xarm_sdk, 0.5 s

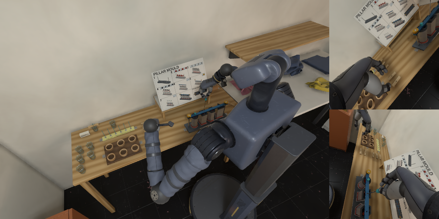R 433 -120 287, -1 0 -100, 67 74 0, 0, tips 17 41 124, 21 56 126, 4 53 124, -10 41 65, -22 40 59. L 430 268 217, 0 0 -100, -87 50 0, 31, tips 16 -24 124, 24 -70 125, 7 -70 125, -10 -40 66, -22 -39 59. Base. Camera -176 536 1097, 60 -34 -72, -56 -83 -8
right.set_servo_cartesian([432.6, -120.3, 287.2, -179.8, -0.3, 138.1])
right.set_gripper_position(0)
right.move_thumb(16.7, 40.6, 123.9)
right.move_index(21.2, 56.3, 125.6)
right.move_middle(3.8, 53.4, 124.2)
right.move_ring(-10.1, 41.1, 65.1)
right.move_little(-21.9, 39.8, 58.9)
left.set_servo_cartesian([429.9, 267.7, 216.7, -179.9, 0.0, -120.1])
left.set_gripper_position(274)
left.move_thumb(15.8, -23.9, 123.8)
left.move_index(23.6, -69.6, 125.2)
left.move_middle(6.5, -70.1, 124.8)
left.move_ring(-10.1, -40.0, 65.8)
left.move_little(-21.7, -39.2, 59.2)
base.move(0.0, 0.0, 0.0)

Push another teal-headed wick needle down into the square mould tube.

right.set_servo_cartesian([427.1, -124.7, 279.0, -179.8, -0.3, 137.6])
right.move_thumb(16.4, 41.1, 124.2)
right.move_index(20.8, 51.9, 123.6)
right.move_middle(3.7, 52.9, 124.0)
right.move_ring(-10.1, 41.1, 65.3)
right.move_little(-21.4, 39.8, 58.2)
left.set_gripper_position(271)
left.move_thumb(15.7, -24.0, 123.8)
left.move_index(23.6, -69.5, 125.1)
left.move_ring(-10.1, -40.2, 65.2)
left.move_little(-21.5, -39.2, 59.3)
